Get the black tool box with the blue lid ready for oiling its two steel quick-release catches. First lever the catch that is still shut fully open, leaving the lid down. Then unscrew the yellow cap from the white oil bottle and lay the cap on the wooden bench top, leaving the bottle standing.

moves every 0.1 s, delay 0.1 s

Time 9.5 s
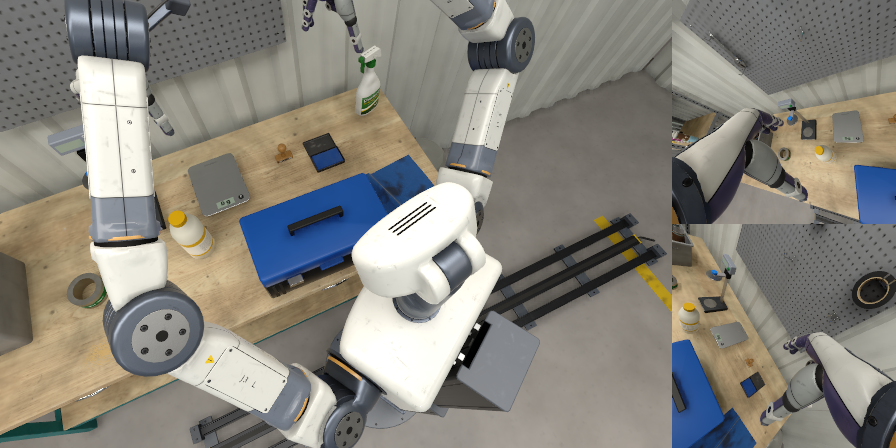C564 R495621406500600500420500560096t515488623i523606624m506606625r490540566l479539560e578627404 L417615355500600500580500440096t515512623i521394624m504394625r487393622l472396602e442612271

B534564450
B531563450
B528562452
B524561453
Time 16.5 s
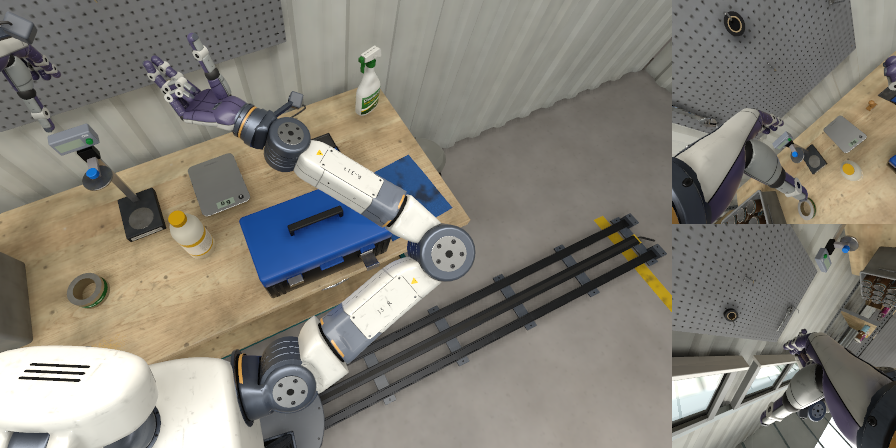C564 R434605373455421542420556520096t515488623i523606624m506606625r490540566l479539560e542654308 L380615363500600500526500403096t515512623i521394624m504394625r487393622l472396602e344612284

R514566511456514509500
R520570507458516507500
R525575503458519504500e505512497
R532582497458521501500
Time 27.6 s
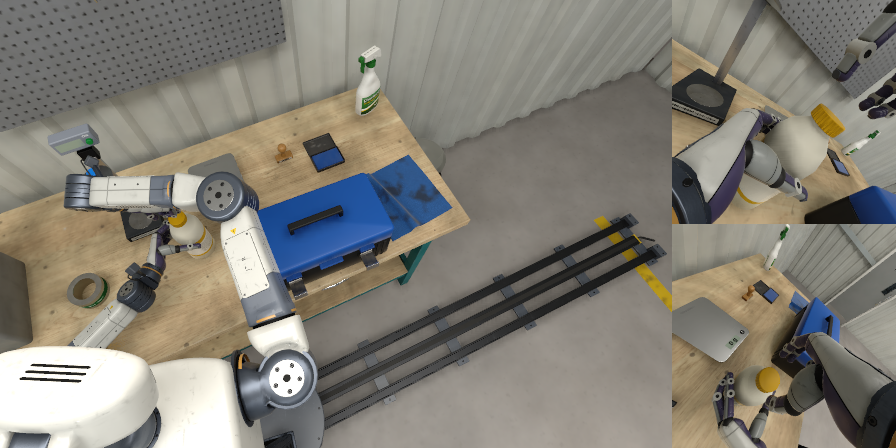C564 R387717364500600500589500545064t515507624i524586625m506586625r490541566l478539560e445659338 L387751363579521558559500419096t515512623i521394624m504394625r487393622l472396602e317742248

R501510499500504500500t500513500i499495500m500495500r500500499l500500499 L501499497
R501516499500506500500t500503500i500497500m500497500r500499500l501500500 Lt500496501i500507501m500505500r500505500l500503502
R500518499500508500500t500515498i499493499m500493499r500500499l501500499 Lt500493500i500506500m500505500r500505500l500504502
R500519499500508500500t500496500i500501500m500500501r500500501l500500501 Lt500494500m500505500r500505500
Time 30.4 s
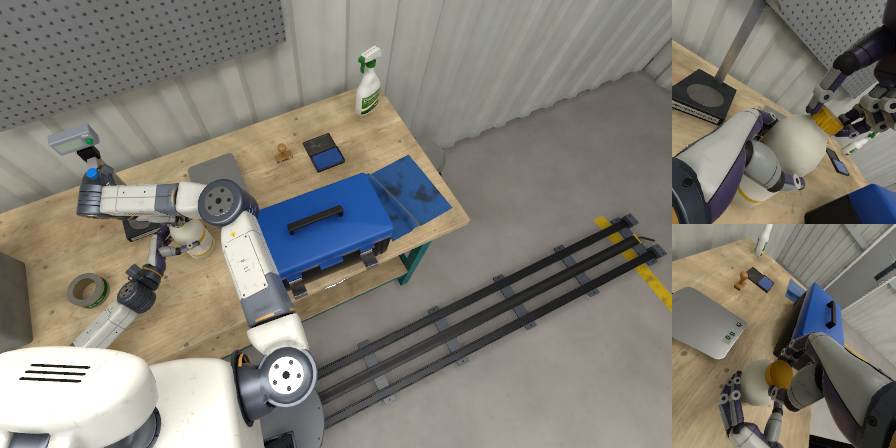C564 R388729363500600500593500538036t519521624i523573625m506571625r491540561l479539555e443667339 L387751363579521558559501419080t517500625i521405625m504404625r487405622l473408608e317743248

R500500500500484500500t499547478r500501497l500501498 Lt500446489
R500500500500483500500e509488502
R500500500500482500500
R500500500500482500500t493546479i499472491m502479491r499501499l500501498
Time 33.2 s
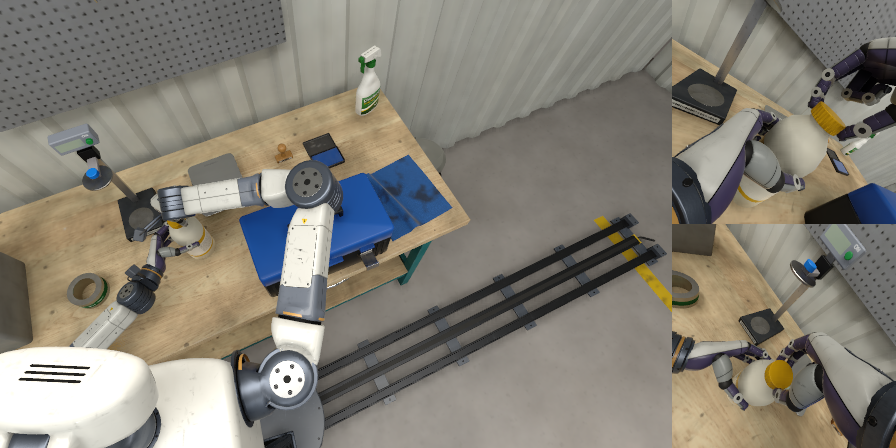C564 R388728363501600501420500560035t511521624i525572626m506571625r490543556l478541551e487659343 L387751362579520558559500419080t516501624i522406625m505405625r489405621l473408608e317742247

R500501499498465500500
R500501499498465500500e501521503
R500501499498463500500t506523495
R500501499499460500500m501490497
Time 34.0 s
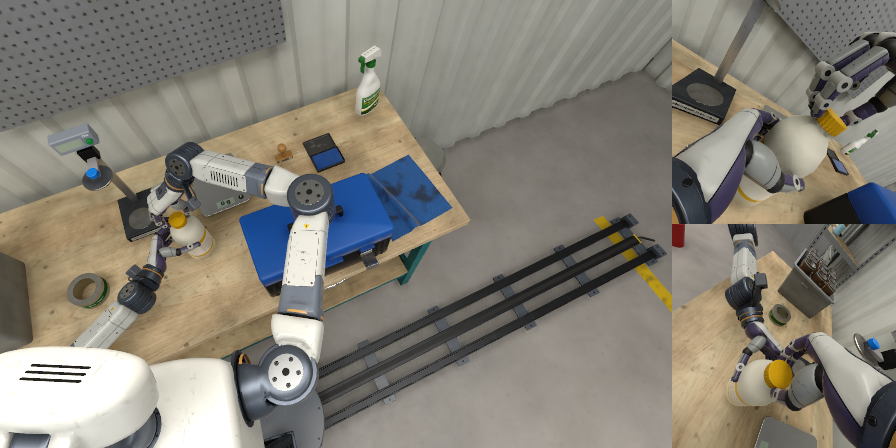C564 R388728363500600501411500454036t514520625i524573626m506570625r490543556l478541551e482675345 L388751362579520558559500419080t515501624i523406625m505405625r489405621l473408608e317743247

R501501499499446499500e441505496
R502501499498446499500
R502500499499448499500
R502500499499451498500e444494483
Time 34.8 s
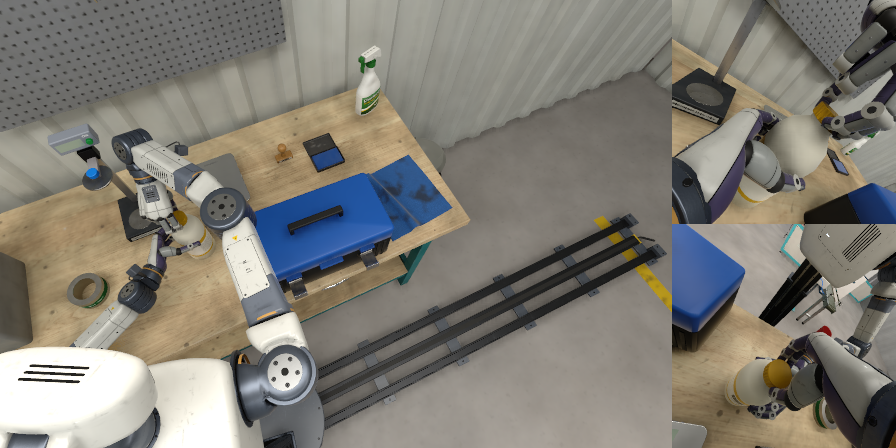C564 R387728363499600500532501405036t517520625i524573625m506569625r490543556l478541551e439674337 L387751363579520558559500419080t516501624i522406625m505405625r489405621l473408608e318743248

R502498502499489499500
R502496502
R503495502500500499500
R502496502t503520495i498488497m500494498
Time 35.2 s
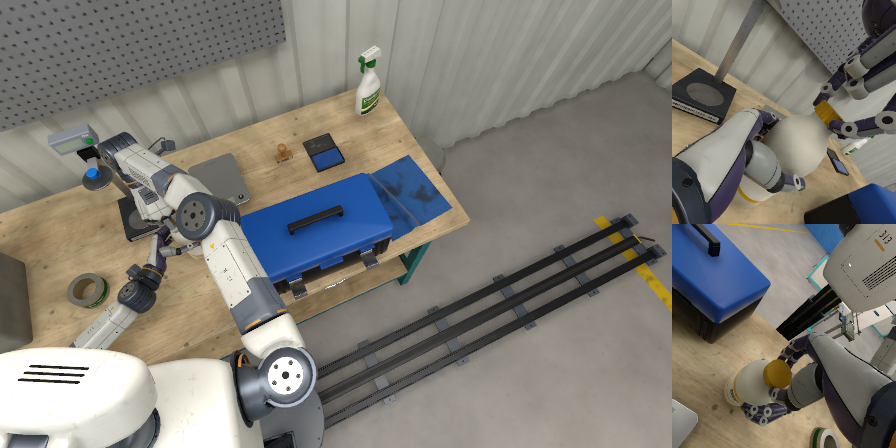C564 R387727363499600500552500414036t516520625i524573625m506569625r490543556l478541551e433669334 L387751363579520558559500419080t516501624i522406625m505405625r489405621l473408608e317742248

Rt503523494i498487497m500493498
Rt503524494m500492498e499496498
Ri498486497
hold
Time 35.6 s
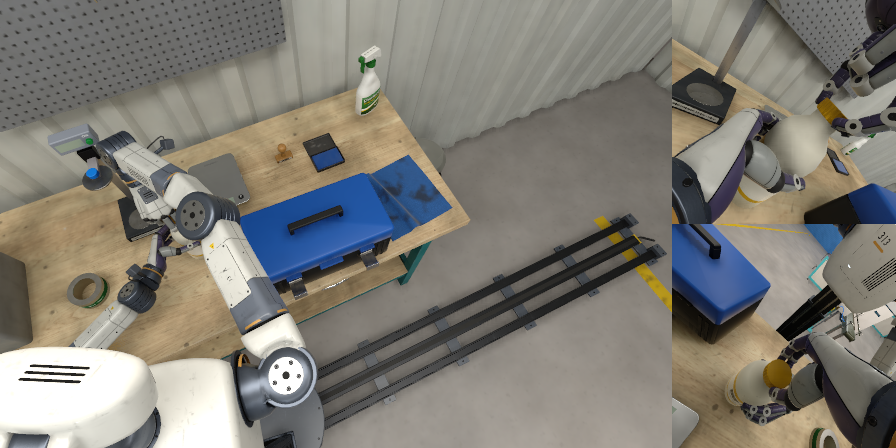C564 R387726363500600500552500415036t516520625i524573625m506570625r490543556l478541551e432668333 L387751363579520558559500419080t516501624i522406625m505405625r489405621l473408608e317742248

Lt500448491i498528499m499514500r500508501
R502498501 Lt499474500i499513501m500507500r500504500
R502494501 Lt500501500i500499500m501500500r500499500
R502491501e500492499 Lt500502500i500498500m500498500r500498500l500498499
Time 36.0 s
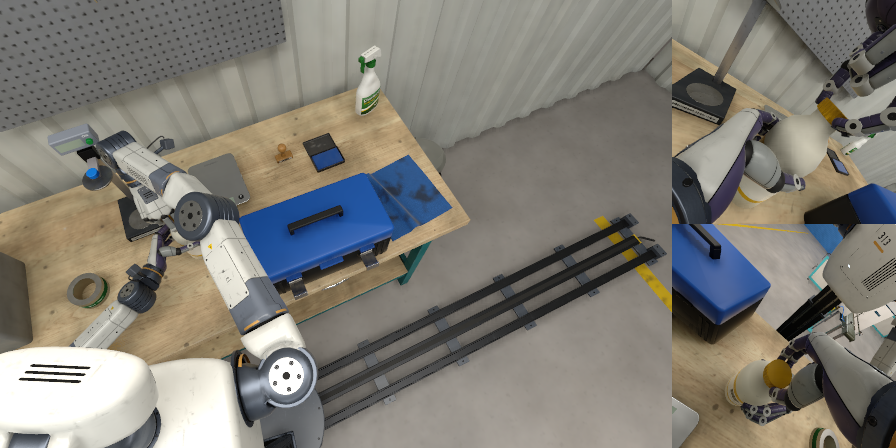C564 R387726363500600500552500415036t516520625i524573626m506570625r490543556l478541551e432668333 L387751363579520558559500419081t516501624i522406625m505404625r489405621l473408608e317742248

R502490501e499490498 Lt499503500i500496500m500496500r500495500l500496498
R501491492500504500500t502520495i498487497m500494498e510486504 Lt499509499i499493500m499489500r500489500l499487493
R502492478500510500500t501516497i498489498m500496499e529483513 Lt498510498i499492499m499491500r499490500l499489495
R506492464499516500500e545486520 Lt499506499i499494499l500494497
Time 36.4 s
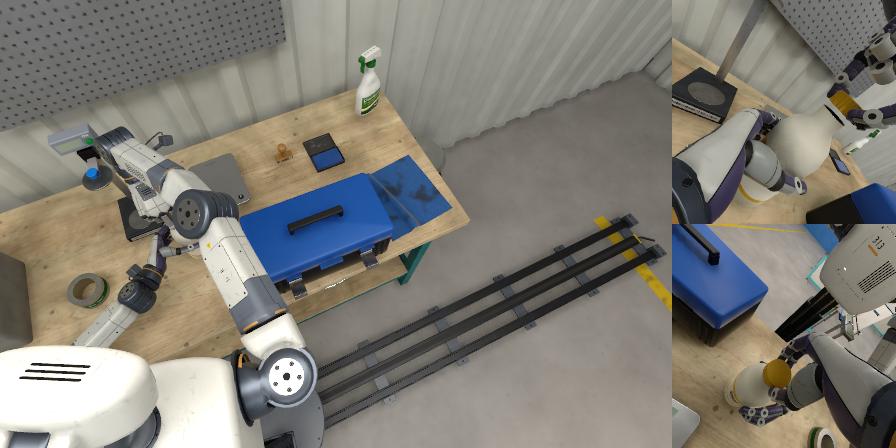C564 R388722362500600500550500414036t517520625i524573626m506569625r490543556l478541551e434663333 L387752363579521558559500419093t516507624i522400625m505399625r489399622l473402605e317743247

R508490454499520500500t501519495i498488497m500495498e552486518 Lt499501500
R509494447500523500500t502523494i498486496m500493497e553492516 L497499497l500499500
R508501443500525500500e552504514 L489497491l499499500
R507514445499525500500t501523494m501492498e546516512 L479495485
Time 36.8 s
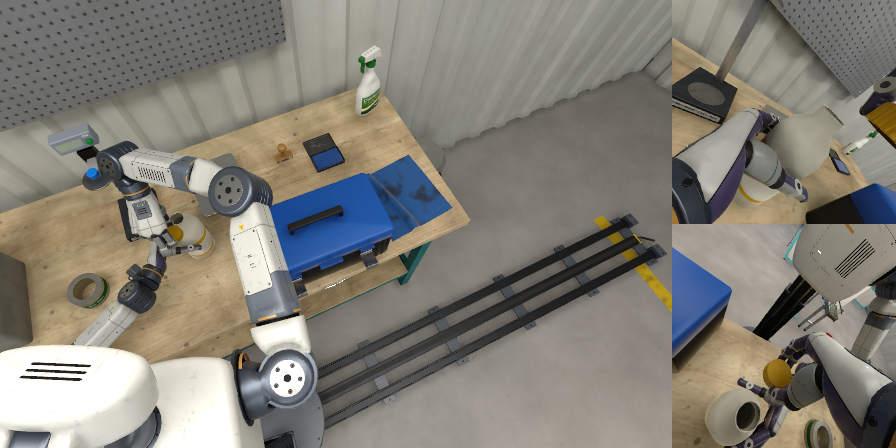C564 R390719344500600501526501403036t517520624i524573625m506569625r490543556l478541551e454657341 L387752363579521558559500419096t515513623i521394624m504394625r488393621l473396602e317742247

R506527452498525501500e536519509 L473493480
R505540462498526501500e530518506 L469492478e482488470
R504550471499526500500e524520504 L468492477e483487468
R503555480499525500500e518522503 L472493479
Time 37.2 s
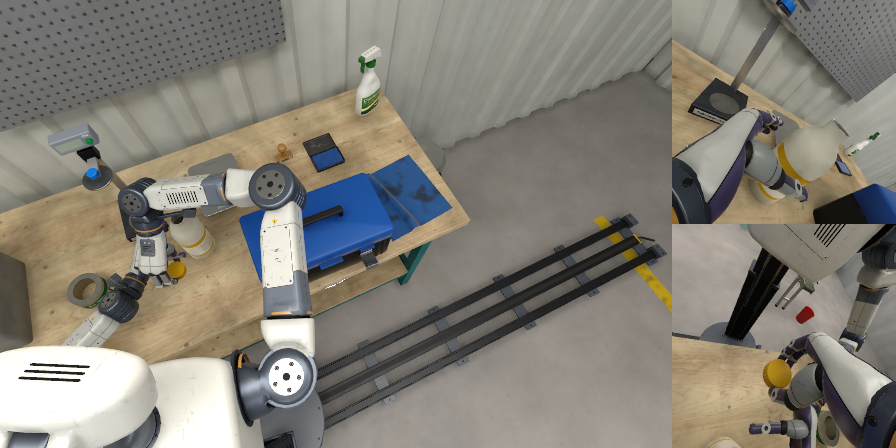C564 R393730324500600501490501400036t517521624i524573625m507570625r490543556l478541551e469663344 L376749355579521558559500419096t515513623i521394624m504393625r488393621l472395602e309738238

R502557487499525500500e514524502 L478494484
R502559492500525500500e512526502 L487497491e494492487
R501560495500525501500e509526501 L494498497e500495493
R501556497500523501500e505523500
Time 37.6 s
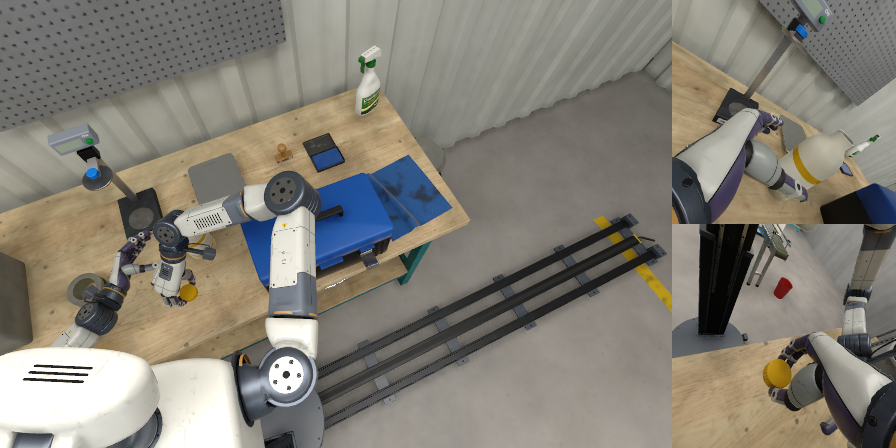C564 R393753318501600500456501410036t517521624i524573625m507570625r490543556l478541551e475673345 L366747348579521558559500419096t515513623i521394624m504393625r488393621l472395602e303733229

R502550498500520500500e501522499
R500537500500516500500e499517499
R499527500501512501500e498511499
R500519500501507501500t500519495i498487497m500494498e498506500
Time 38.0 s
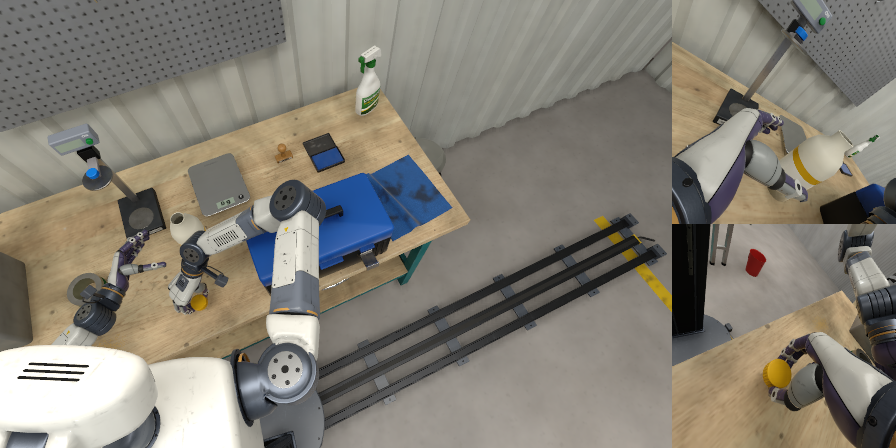C564 R394773317501600499432500427036t517521624i524573625m507570625r490543556l478541551e476681345 L366746348579521558559500419096t515513623i521394624m504393625r488393621l472395602e304732228

R501511499t499517496i498489498m500495499e500504500
R501506500500501500500t499516497m500496499
R500502500 L500499500
Rt501516497m500495498
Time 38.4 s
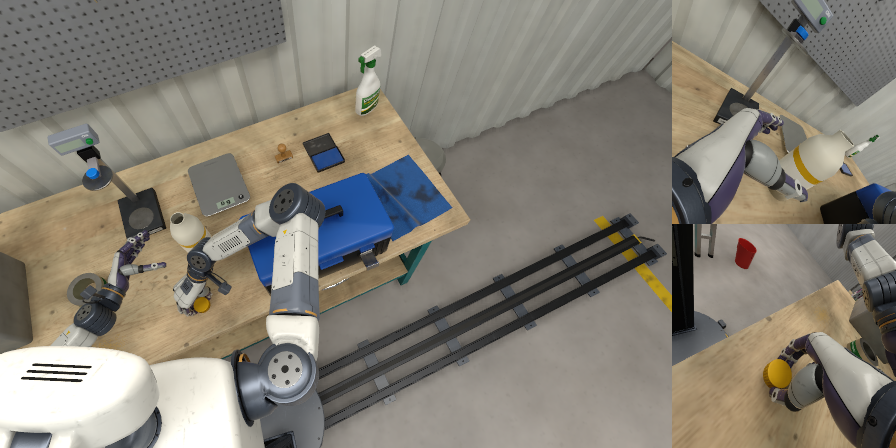C564 R394779317500600500427500432036t515520624i524573625m507570625r490543556l478541551e475684345 L366747348579521558559500419096t515513623i521394624m504393625r488393621l472395602e304733228

hold
hold
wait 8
Rt503517497
hold
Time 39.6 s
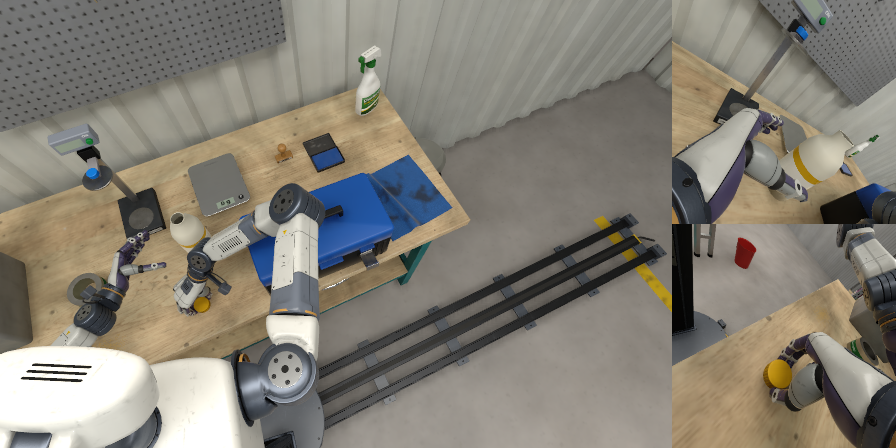C564 R394779317500600500427500432036t515520624i524573625m506570625r490543556l478541551e475684345 L366747348579521558559500419096t515513623i521394624m504393625r488393621l472395602e304733228

hold
hold
hold
hold
hold
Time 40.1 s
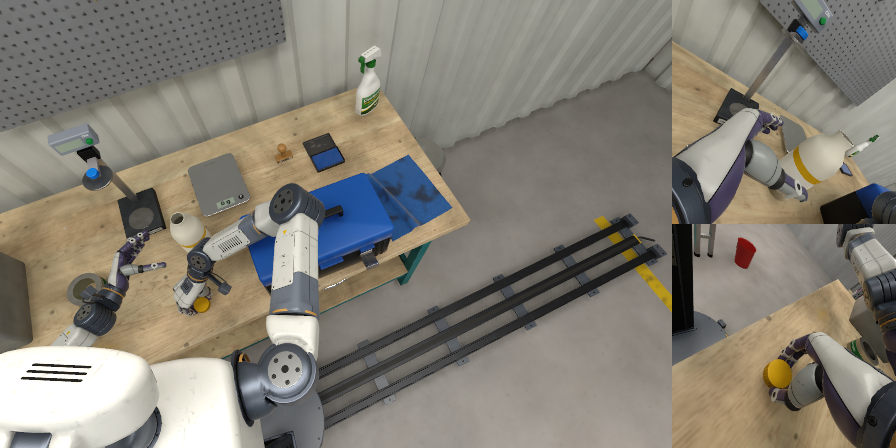C564 R394779317500600500427500432036t516520625i524573625m506570625r490543556l478541551e475684345 L366747348579521558559500419096t515513623i521394624m504393625r488393621l472395602e304733228

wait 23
R500500500t501515497i499490498m500496499
R500499500t500507499i499496499m500498500
Rt500499500i500501500m500501500
Rt500497500i500502500m500503500
R500499500t500496500i500504500m500504500
R500497500t500491500i500510500m500512500r500498502l500499502
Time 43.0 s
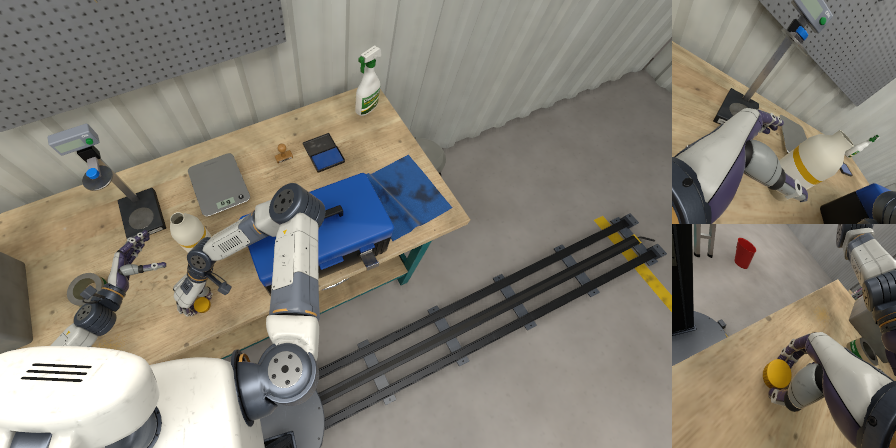C564 R394778317500600500427500432040t516518625i524575625m506571625r490543556l478541551e475684345 L366747348579521558559500419096t515513623i521394624m504393625r488393621l472395602e304733228

R500491500t500493500i500507500m500510500r500498506l500498505
R500484500t499496500r500500505l500499504
R500474501r500500503
R500465500r500500502l501500502e506475501
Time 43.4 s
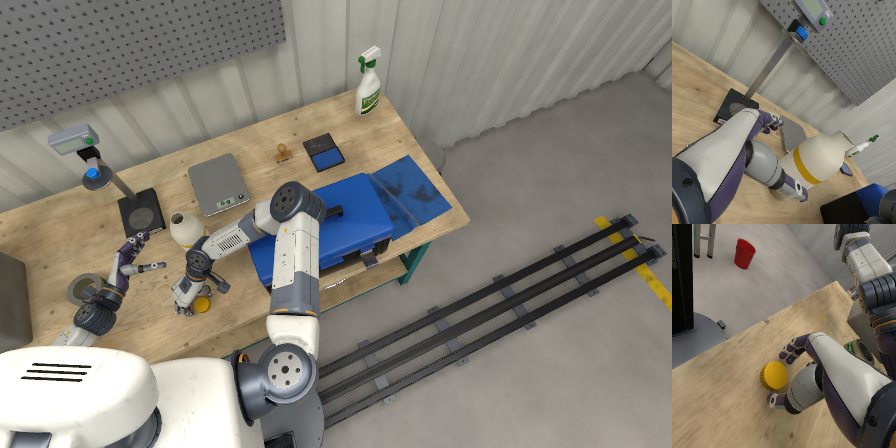C564 R394775317500600500427500432057t516511625i524583625m506583625r490541561l478540555e476681345 L366747348579521558559500419096t515513623i521394624m504393625r488393621l472395602e304733228

R500461500r500500502e507470500
R500463500r500500502e505474499
R500471500r500500502l500500502e506482499
R499478500r500500502e505486499
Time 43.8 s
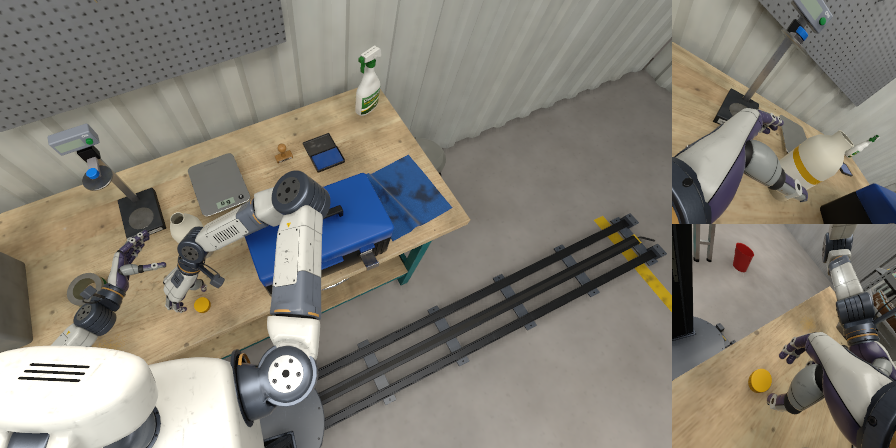C564 R394760317500600500427500432057t515511625i524583625m506583625r490541563l479540557e479671345 L366746348579521558559500419096t515513623i521394624m504393625r488393621l472395602e304733228

R500488500l500500502
Rr500499501
Rr500499501
hold
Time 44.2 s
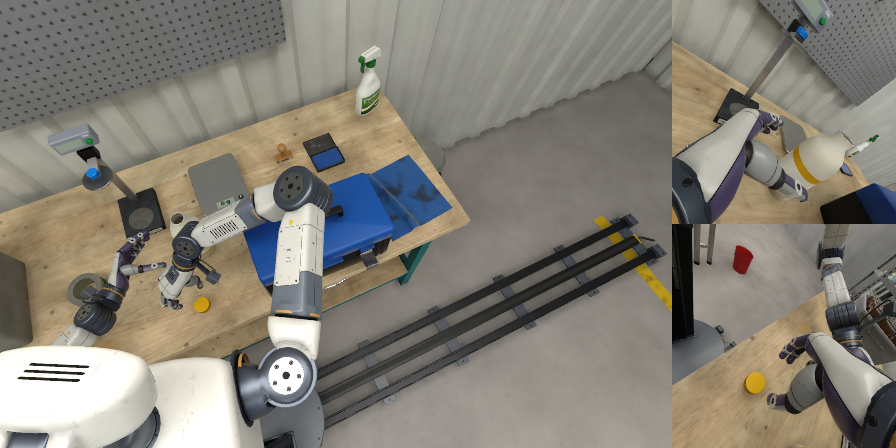C564 R394754317500600500427500432057t515511625i524583625m506583625r490541565l478539559e480667345 L366747348579521558559500419096t515513623i521394624m504393625r488393621l472395602e304732228

hold
hold
hold
hold
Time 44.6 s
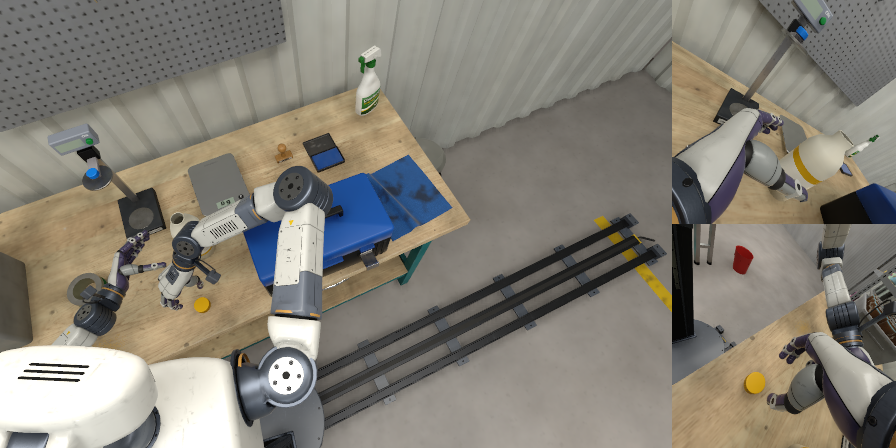C564 R394754317500600500427500432057t515511625i524583625m506583625r490540566l478540559e480667345 L366747348579521558559500419096t515513623i521394624m504393625r488393621l472395602e304732228

hold
hold
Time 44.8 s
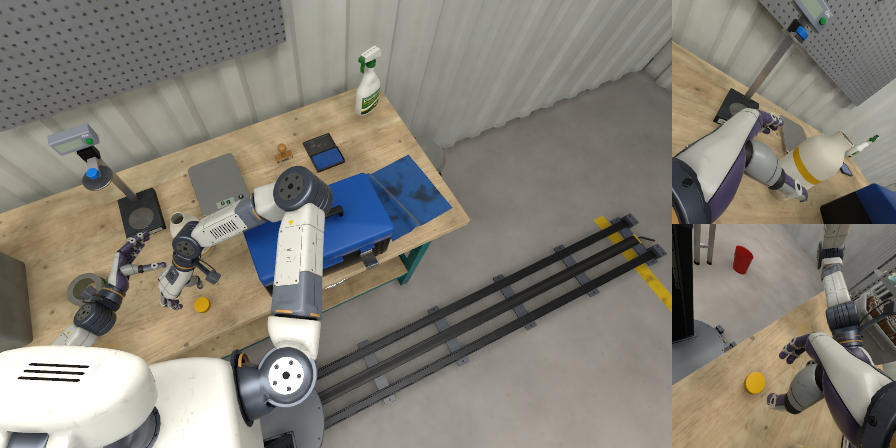C564 R394754317500600500427500432057t515511625i524583625m506583625r490540566l478540559e480667345 L366747348579521558559500419096t515513623i521394624m504393625r488393621l472395602e304732228

hold
hold
hold
hold
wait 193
done
